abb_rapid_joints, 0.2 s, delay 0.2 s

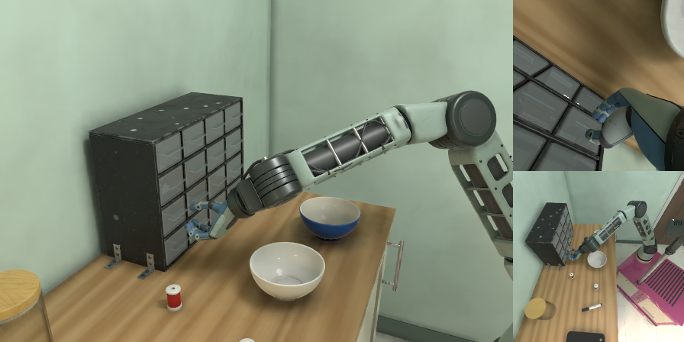R joints -34 30 54 89 -74 43 -99, 593 639 121, 73 68 -4, -13 8 -99, 20, tips 13 23 104, 18 55 105, 3 58 105, -10 55 102, -23 57 92. Camera -221 816 569, 86 -34 -39, -36 -93 0
MoveAbsJ [-34.3,30.0,53.6,88.6,-74.4,42.7,-99.1], vmax, fine, tool0;
g_MoveTo 20.3;
Set_thumb [12.8,23.4,104.0];
Set_index [17.6,55.0,105.2];
Set_middle [3.5,57.6,105.2];
Set_ring [-10.4,55.4,102.3];
Set_little [-23.4,56.8,91.6];

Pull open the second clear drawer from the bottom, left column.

MoveAbsJ [-37.7,32.7,50.6,85.0,-79.2,45.6,-104.8], vmax, fine, tool0;
g_MoveTo 13.9;
Set_thumb [12.7,27.1,103.5];
Set_index [17.6,51.5,104.7];
Set_middle [3.5,53.3,105.2];
Set_ring [-10.4,50.0,102.3];
Set_little [-23.4,52.1,91.6];
